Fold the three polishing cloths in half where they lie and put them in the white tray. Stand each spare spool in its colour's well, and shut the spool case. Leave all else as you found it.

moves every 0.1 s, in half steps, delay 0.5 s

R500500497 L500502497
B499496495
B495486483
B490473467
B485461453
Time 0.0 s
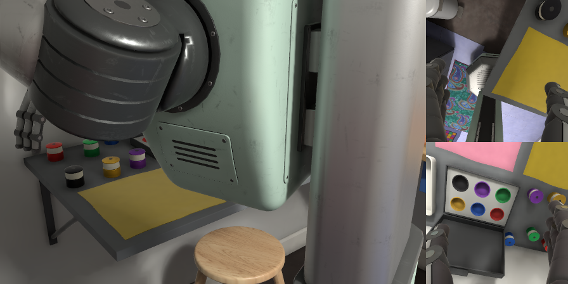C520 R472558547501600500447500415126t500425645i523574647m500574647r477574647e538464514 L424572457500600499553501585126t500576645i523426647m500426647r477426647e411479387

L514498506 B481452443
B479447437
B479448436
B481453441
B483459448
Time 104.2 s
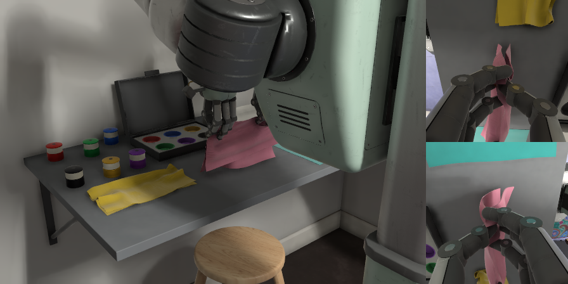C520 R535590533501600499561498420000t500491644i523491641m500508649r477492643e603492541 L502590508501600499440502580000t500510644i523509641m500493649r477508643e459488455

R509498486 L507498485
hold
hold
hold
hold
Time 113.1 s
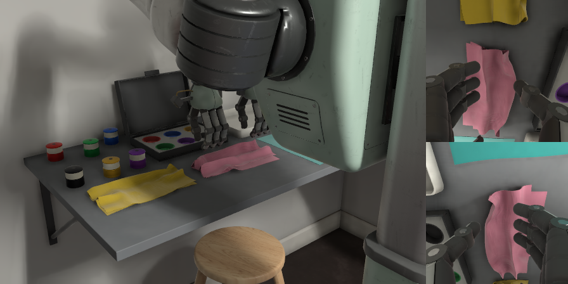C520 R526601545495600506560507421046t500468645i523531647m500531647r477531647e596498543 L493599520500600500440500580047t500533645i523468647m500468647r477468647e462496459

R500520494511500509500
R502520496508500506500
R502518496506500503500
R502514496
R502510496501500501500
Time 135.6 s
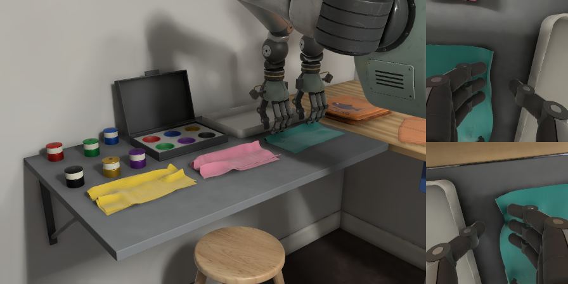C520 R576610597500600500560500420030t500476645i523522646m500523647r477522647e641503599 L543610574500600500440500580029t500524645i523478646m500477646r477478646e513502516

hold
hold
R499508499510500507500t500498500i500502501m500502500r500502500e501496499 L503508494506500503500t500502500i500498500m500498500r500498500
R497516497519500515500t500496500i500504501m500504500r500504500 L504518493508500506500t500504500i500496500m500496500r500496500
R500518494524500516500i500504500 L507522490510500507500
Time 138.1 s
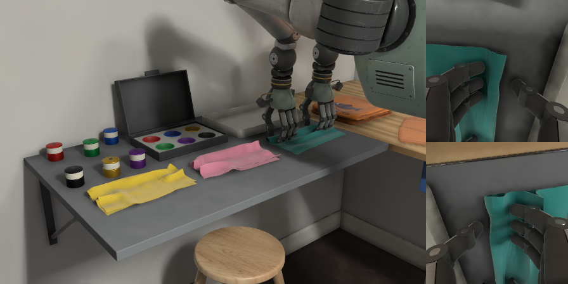C520 R581615590494599508560510420036t500472645i523525646m500526647r477526646e646505600 L547615570498600502440497580037t500528645i523475646m500474646r477474646e513504516

Rm500499500r500499500
Rt500501500i500502500 Li500501500
hold
Rt500502500i500498500m500499500r500499500 Lt500499500i500502500m500501500r500501500
R500506497t500505500i500494499m500495500r500496500 Lt500495500i500505499m500505500r500504500
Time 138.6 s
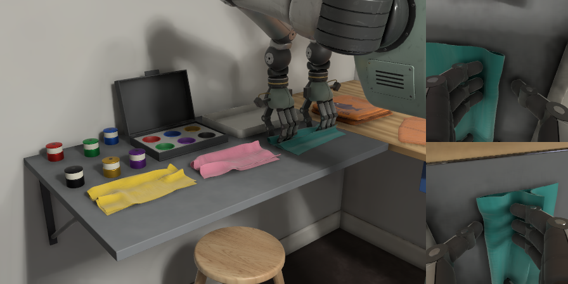C520 R582615589503600496560494420039t500471645i523527647m500527647r477527646e642505600 L548615570504600496440506580037t500528645i523472647m500474646r477474646e513506517

R500506500r500496500 L502506496i500506499
Ri500494500m500495500r500496500 Li500505500m500505500r500504500
Rt500505500i500495500m500495500r500496500 Lt500495500i500504500m500505500r500504500
Rt500505500i500495500m500495500r500496500 Lt500495500i500504500m500504500r500504500
Rt500505500i500495500m500495500r500496500 Lt500494500i500505500m500505500r500504500
R503506494t500506500i500495500m500495500r500496500 Li500505500m500504500r500504500
Ri500495500m500495500r500496500 Lt500493499i500505500m500505500r500504500
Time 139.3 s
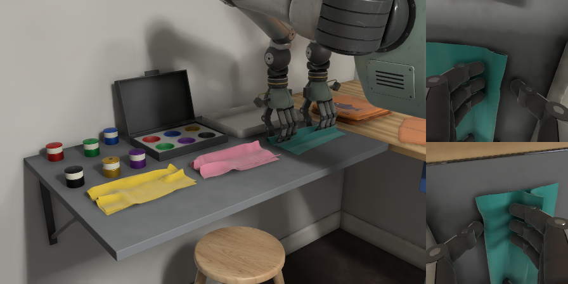C520 R582615589503600496560495420033t500473645i523524646m500523646r477524646e642504600 L548615570504600496440505580033t500527645i523476646m500477646r477476646e513506517

Rt500506499i500495500m500495500r500496500 Li500505500m500505500r500504500
Rt500507499i500495500m500495500r500496500 Lt500493499i500505500m500505500r500504500
Ri500495500m500495500r500496500 Li500505500m500505500r500504500
Rt500506499i500495500m500495500r500496500 Lt500494499i500505500m500505500r500504500
Rt500506500i500494500m500495500r500496500 Lt500494500i500505500m500505500r500504500
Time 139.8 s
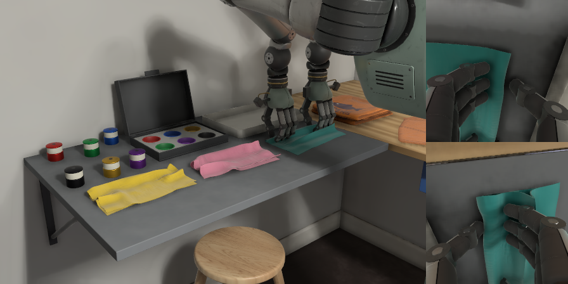C520 R581615589503600496560495420024t500474645i523517647m500516647r477518646e642504600 L547615570503600496440505580025t500526646i523482646m500484646r477482646e513506516

Rt500506500i500494500m500495500r500495500 Li500505500m500505500r500505500
Ri500494499m500494499r500495500 Lt500495500i500506500m500505500r500505500
Rt500507499i500494499m500494499r500495500 Lt500494500i500506500m500505500r500505500
Rt500508499i500494500m500494500r500495500 Lt500494499i500506499m500505500r500505500
Rr500495500 Lt500493499i500501499r500505500
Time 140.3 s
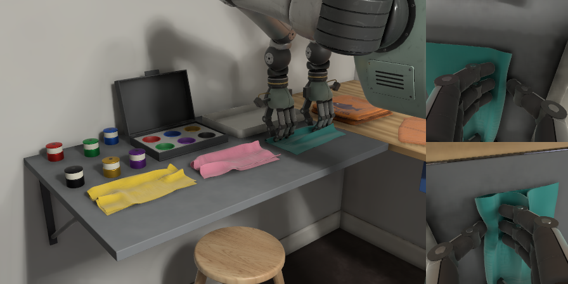C520 R582615589503600496560495420014t500478645i523511647m500510647r477513646e642504600 L548615570504600496440505580014t500522645i523488647m500490647r477487646e513506517

Rt500508499r500495500 Lt500493499r500505500
Rt500507499m500498499r500496500 L500508497500500500500m500503499r500504500
Rt500508499 Lt500497499r500501500
Rt500508497i500497499m500495498r500498499 Lt500489495i500505498m500508496r500504497
Rt500516492i500492496m500490495r500493496 Lt500480490i500510496m500513494r500509495
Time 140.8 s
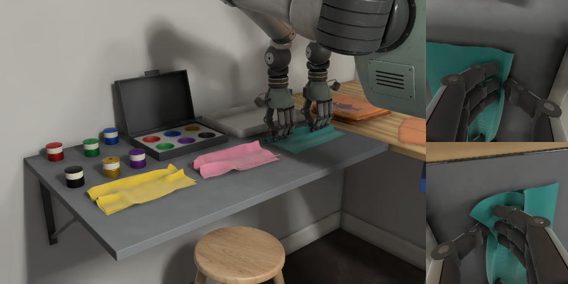C520 R582615589503600496560495420005t500481646i523503646m500504647r477506647e642504600 L548615569504600495440506580003t500517646i523493647m500496647r477494647e513506517

Rt500524487i500488493m500486493r500489494 Lt500474486i500513494m500516492r500511494
Rt500526485i500488493m500484492r500489494 Li500510496
Rt500526486
Rt500525487i500495498r500494497 L500506494i500502499
R501506499
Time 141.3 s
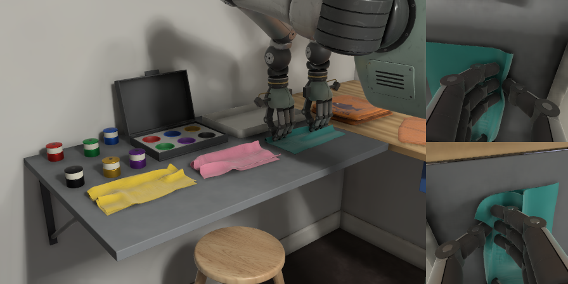C520 R582615589503600496560495420000t500485646i523501647m500503648r477501647e642504600 L548615570504600495440506580002t500515646i523494646m500496648r477499647e513506517

hold
R500506500
L500506494
R500504500
hold
L500506494
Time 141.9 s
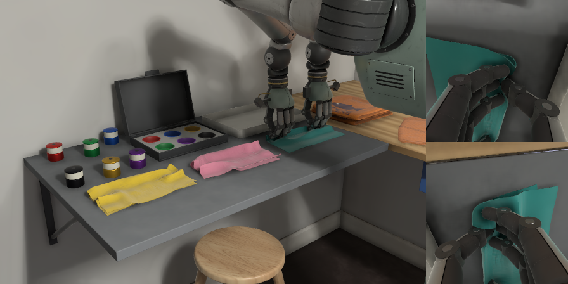C520 R581615589503600495560494420000t500487645i523491642m500504647r477494643e642504600 L548615570504600495440506580000t500514645i523505642m500496647r477505643e513506517

R501504501
R500504503 L502504493
hold
hold
hold
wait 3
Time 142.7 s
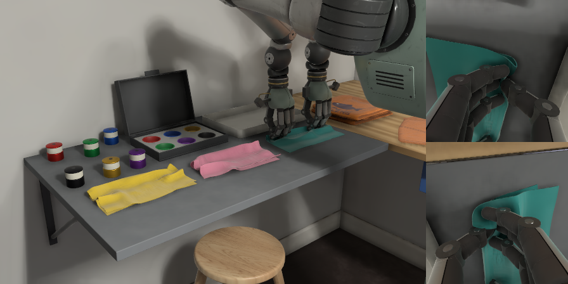C520 R581615589503600495560494420000t500488645i523490642m500504647r477494643e641504600 L548615569504600495440506580000t500514645i523506641m500496647r477505643e513506517

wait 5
R500500500 L499502496
R500496500 L499496496
R500490500 L500490494
R501484499503500500500 L502484493501500501500
R502476496 L504478493503500503500e503476497
R503470494501500501500 L506472492
R504466493501500501500 L506466489501498501500
R504468493501500501500 L504466490501498501500
R502480496 L502480493501500501500
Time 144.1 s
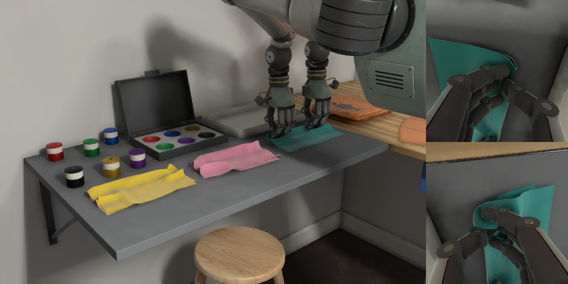C520 R581614589503600495560494420000t500489645i523490642m500505648r477494643e642504600 L549613569504600495440506580000t500513645i523506641m500495647r477505643e513505516

hold
R500500497
hold
hold
R503486494503500500500 L502484493
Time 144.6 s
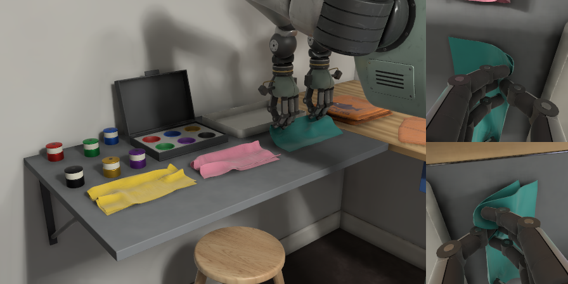C520 R582605588502600497560496420000t500489645i523490642m500505648r477493643e645499599 L550605567502600497440504580000t500512645i523506641m500495648r477505643e512499514

R504470493 L506468489503500500500
R507458490503500503500 L507458487
R509454486 L509456486501500501500
R510452485 L510452485503500503500
R510456485503500500500 L510454482
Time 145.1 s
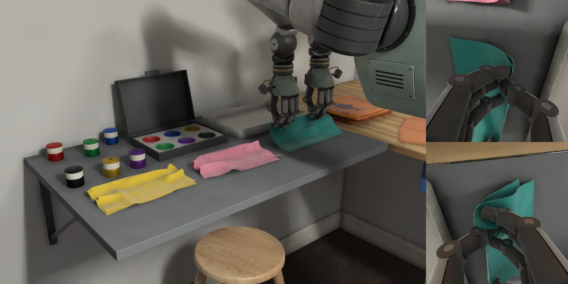C520 R582605588502600497560496420000t500489645i523490642m500505648r477493643e645499599 L550605567502600497440504580000t500512645i523506641m500495648r477505643e512498514

R510456485 L510454482501500501500
R509458486501502501500 L509460483
R507462487 L506464486
R507472490e506478492 L506470489
R503480494 L503480492
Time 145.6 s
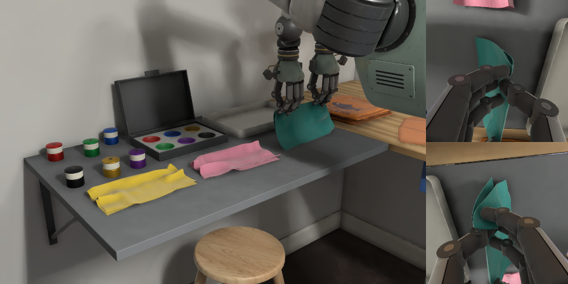C520 R584593586501600499560499420000t500489645i523490642m500505648r477493643e650493598 L552592564501600500440501580000t500512645i523506641m500495648r477505643e511491511

R500488497 L502488496
R500496497 L500496497
hold
R500500497
hold
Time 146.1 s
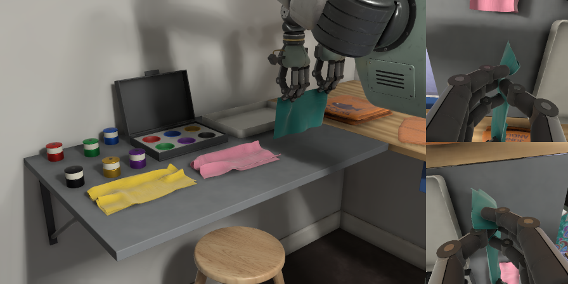C520 R586582583500600500560500420000t500489645i523490642m500505648r477493643e654487596 L555582561500600500440500580000t500512645i523506641m500495648r477505643e510484507

hold
hold
B501500500
B502500500
B504501500
